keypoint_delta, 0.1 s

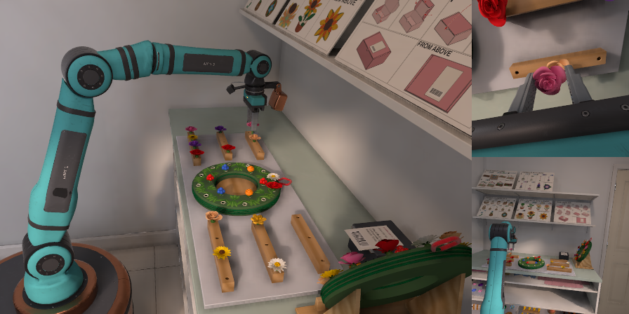R 82 544 1313, 0 100 0, -25 0 97, 43. Base. Camera 1499, 2 46 89, 100 -4 0

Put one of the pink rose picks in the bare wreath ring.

R504499434498500504501501491 B500500500
